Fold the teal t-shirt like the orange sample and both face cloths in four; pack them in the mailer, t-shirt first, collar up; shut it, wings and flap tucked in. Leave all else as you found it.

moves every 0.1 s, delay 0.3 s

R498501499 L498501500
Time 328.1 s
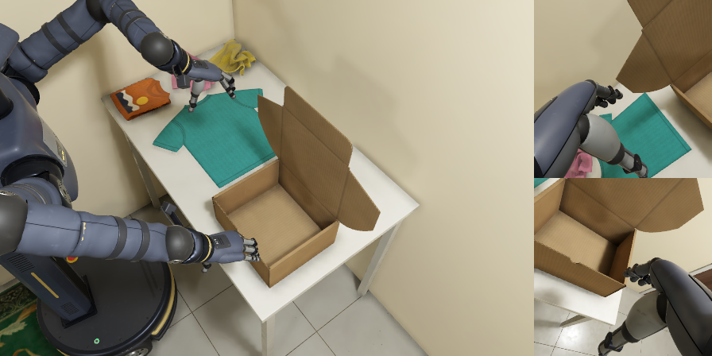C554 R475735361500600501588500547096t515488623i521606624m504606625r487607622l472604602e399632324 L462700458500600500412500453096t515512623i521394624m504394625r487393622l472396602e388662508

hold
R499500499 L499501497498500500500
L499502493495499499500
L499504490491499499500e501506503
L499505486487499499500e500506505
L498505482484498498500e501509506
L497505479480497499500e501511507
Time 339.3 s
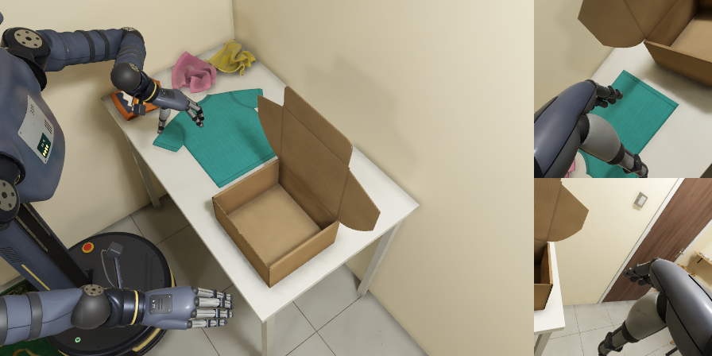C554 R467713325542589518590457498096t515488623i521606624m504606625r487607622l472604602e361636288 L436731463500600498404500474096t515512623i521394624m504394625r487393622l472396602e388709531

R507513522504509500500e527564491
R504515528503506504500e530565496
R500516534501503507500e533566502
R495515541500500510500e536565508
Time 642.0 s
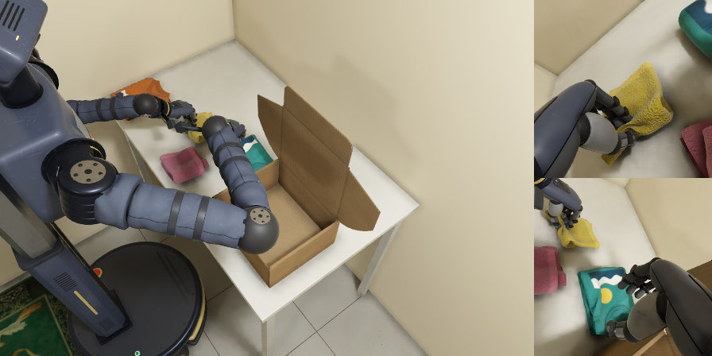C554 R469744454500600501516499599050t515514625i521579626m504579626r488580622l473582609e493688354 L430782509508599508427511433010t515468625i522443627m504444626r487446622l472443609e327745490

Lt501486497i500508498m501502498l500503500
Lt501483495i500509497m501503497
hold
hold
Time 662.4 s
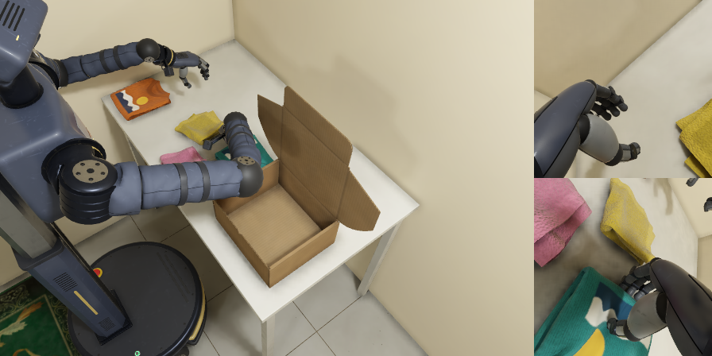C554 R471783487526597502447513584041t515518625i521574626m504575626r488575622l473576609e485701396 L436758543515598510415517450050t515486625i521421625m504421625r487420622l472418609e330728516

R502499498t500507499i500493499m500494499r500495500l500495500
R501500497i500493500m500495500r500495500l500495500
R501500497t500505500m500496500r500495500l500495500
R501500498t500504500i500495500m500496500r500495500l500495500
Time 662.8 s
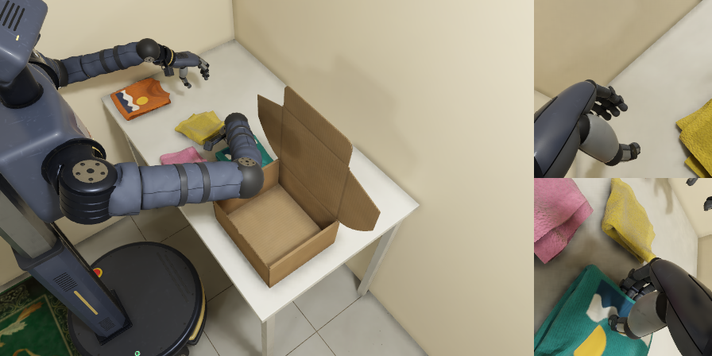C554 R472783486526597502447513584029t515523625i521566626m504568625r488570622l473571609e485701395 L436758543515598510415517450050t515486625i521421625m504421625r487420622l472418609e330728516

R501500498t501504500i500493499m500495500r500495500l500495500
R502500498t501505500i500493499m500495500r500495500l500495500
R502500498t500505500i500494500m500495500r500495500l500495500
Rt500505500i499495500m500495500r500495500l500495500
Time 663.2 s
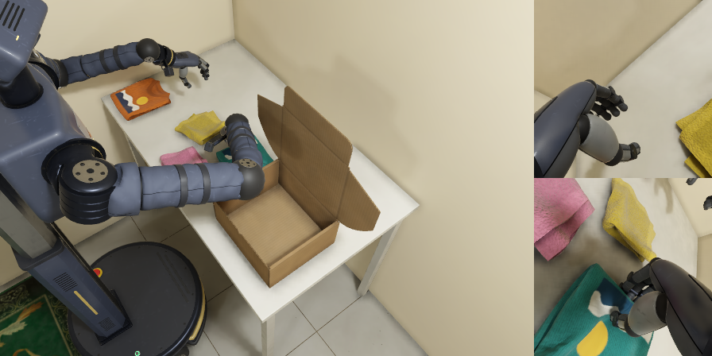C554 R472783485526597502447513584017t514529624i521559626m504562625r488564622l473564609e486700394 L436758543515598510415517450050t515486625i521421625m504421625r487420622l472418609e330728516

R500500499t500506499i499494499m500495500r500495500l500495500
Rt500507499i500493498m500495500r500494500l500495500
Rm500495500r500494500l500495500
Rt500502500m500494500r500494500l500495500
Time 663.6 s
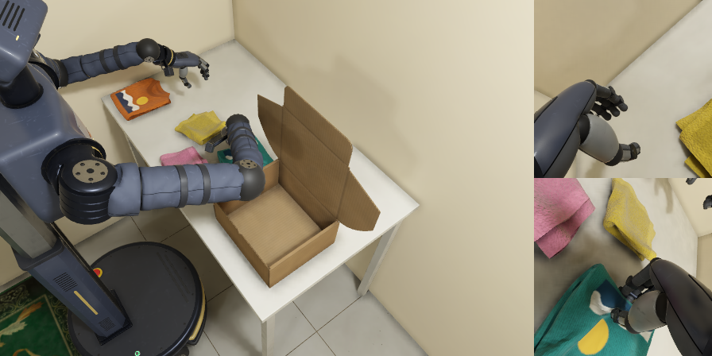C554 R473782484526597502447513584006t515533625i521553626m504556625r488557622l472557609e486700393 L436758543515598510415517450050t515486625i521421625m504421625r487420622l472418609e330728516

Ri499499499m500494499r500494499l500495500
Rt501509498i499496499m501498499
Rt502518494i498492497m501497497
Rt502525491i498488495m501495496r500499500
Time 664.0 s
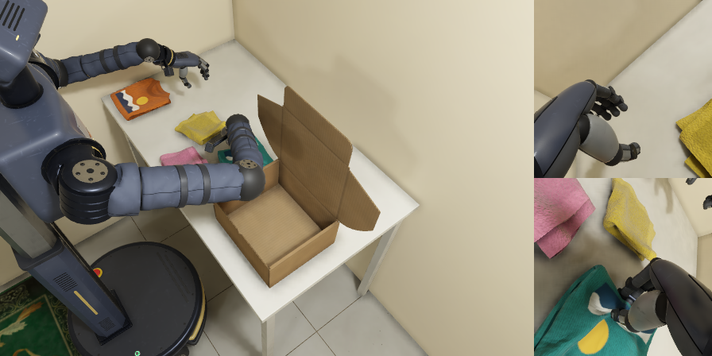C554 R473782484526597502447513584003t515533625i522550626m503551626r488550622l472551609e486700393 L436758543515598510415517450050t515486625i521421625m504421625r487420622l472418609e330728516

Rt502524491i498487495
R500500500
R500497499
R500493499
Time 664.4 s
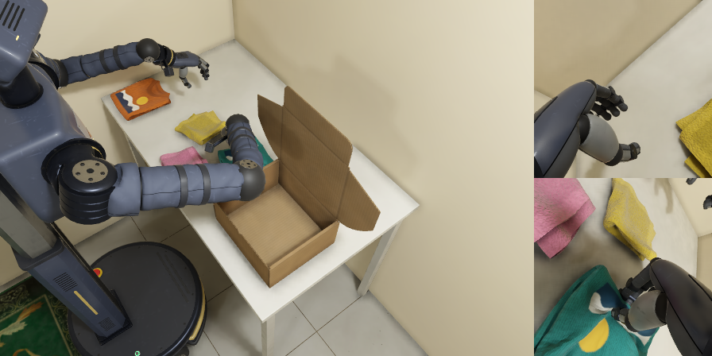C554 R473782484526597502447513584001t515535625i520551626m504551625r487548622l472549609e486700393 L436758543515598510415517450050t515486625i521421625m504421625r487420622l472418609e330728516

R499491498t503524491
R498489498
R499487497500499500500e505489496
R499486497
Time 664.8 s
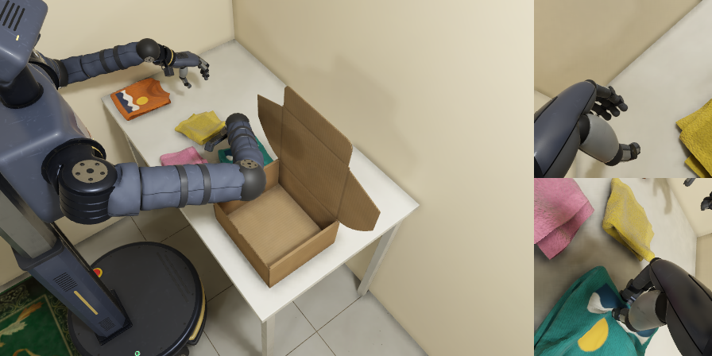C554 R473781484526597502447513584001t514535625i519550625m504551625r487547622l472548609e487700392 L436758543515598509415517450050t515486625i521421625m504421625r487420622l472418609e330728516

R498486496500499501500
R498486495
R498487495
R498488495499500501500
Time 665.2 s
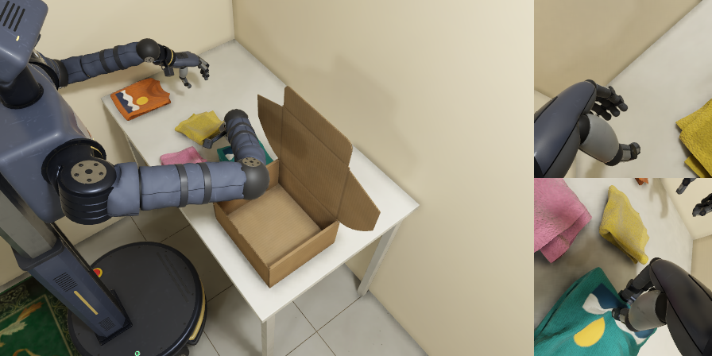C554 R472775483526597502446512583001t514535625i519550625m504551625r487547622l472548609e488696391 L436758543515598509415517450050t515486625i521421625m504421625r487420622l472418609e330728516

R498490496
R499492496
R499496497500499500500
hold
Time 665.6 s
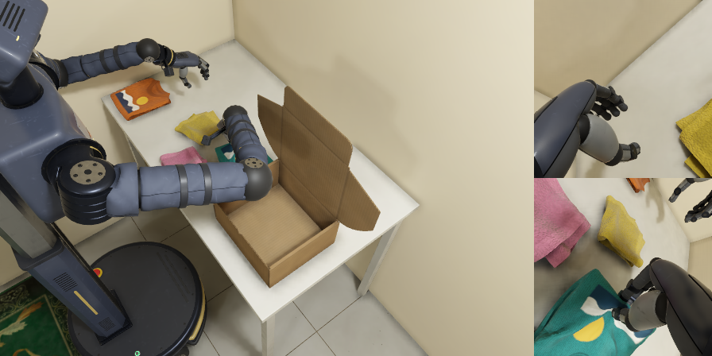C554 R471770481524597502445512583001t514535625i519550625m504551625r487547622l472548609e490693388 L436758543515598510415517450050t515486625i521421625m504421625r487420622l472418609e330728516

R499500500
hold
hold
hold
hold
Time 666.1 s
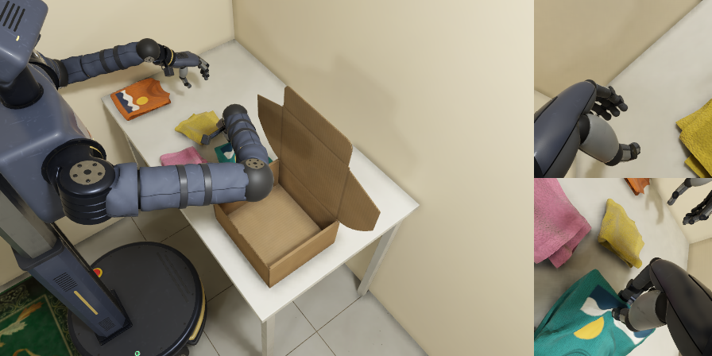C554 R471768479524597502445512582001t514535625i519550625m504551625r487547622l472548609e491692387 L436758543515598510415517450050t515486625i521421625m504421625r487420622l472418609e330728516

R499494498
R498488495500500501500
R497484494
R497484493
R496483493501499501500
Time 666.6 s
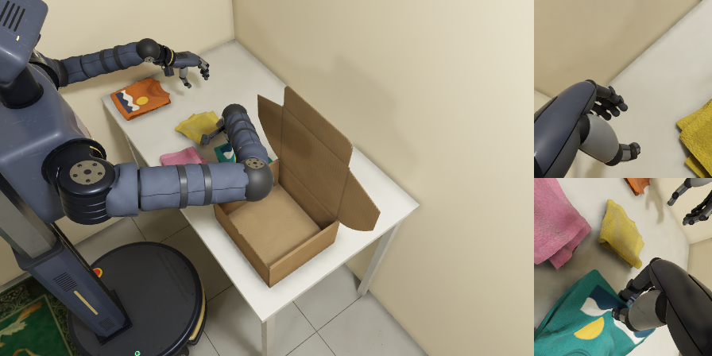C554 R471767479524597502445512582001t514535625i519550625m504551625r487547622l472548609e491691387 L436758543515598510415517450050t515486625i521421625m504421625r487420622l472418609e330728516

R496482492
R497480491e504486491
R497479491500500501500
R497478491
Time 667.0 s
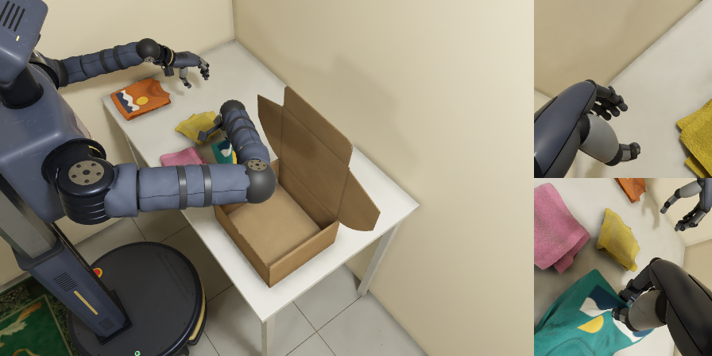C554 R469761477523597502444512582001t514535625i519550625m504551625r487547622l472548609e493688383 L436758543515598510415517450050t515486625i521421625m504421625r487420622l472418609e330728516

R497477491500500502500
R497475490501499502500
R498474490
R498473490500500501500
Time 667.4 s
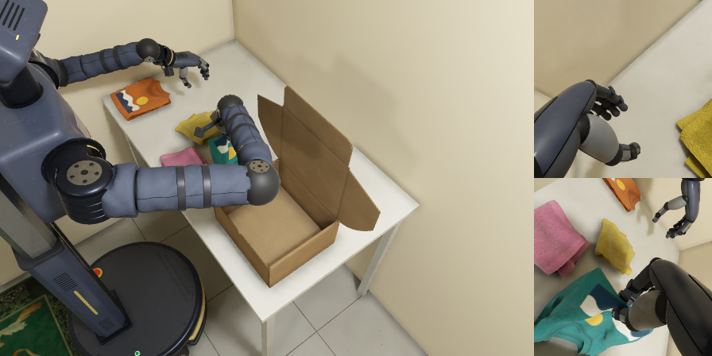C554 R468753473522597503444510582001t514535625i519550625m504551625r487547622l472548609e494683379 L436758543515598510415517450050t515486625i521421625m504421625r487420622l472418609e330728516

R498471490500500502500e502484488
R498471490
R499471489500499501500
R500471488500499502500
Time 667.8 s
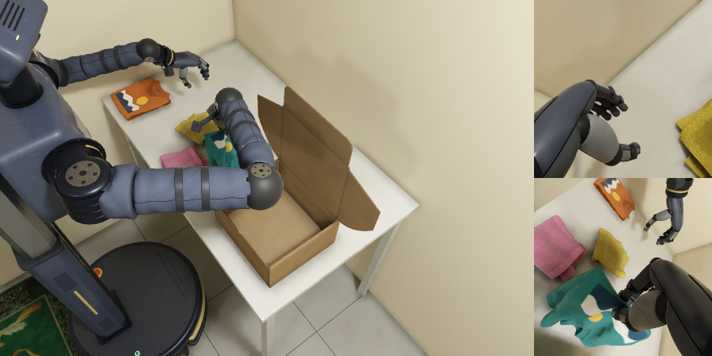C554 R467740468520598505443508582001t514535625i519550625m504551625r487547622l472548609e495678373 L436758543515598509415517450050t515486625i521421625m504421625r487420622l472418609e330728516

R502473487
R505476487500500502500
R507478485
R510479481499500502500
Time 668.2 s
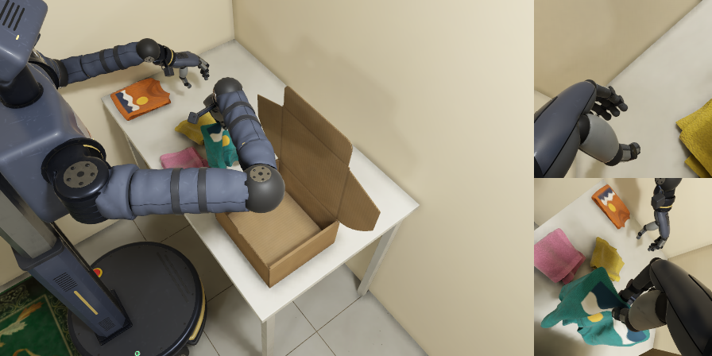C554 R466729464518598505442506581001t514535625i519550625m504551625r487547622l472548609e496672367 L436758543515598509415517450050t515486625i521421625m504421625r487420622l472418609e330728516

R513481478e497491477
R516482475500500501500
R517484473500500502500
R518488473
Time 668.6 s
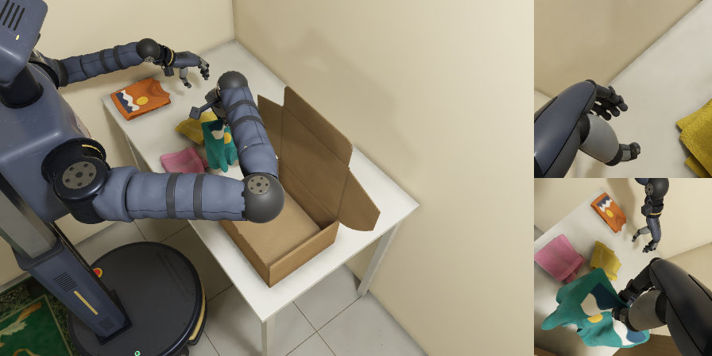C554 R469718457515599505442505581001t514535625i519550625m504551625r487547622l472548609e495669359 L436758543515598509415517450050t515486625i521421625m504421625r487420622l472418609e330728516

R519493473499500501500
R519497473499500501500
R518499474500500501500e492502476
R518500474500500501500e491501475
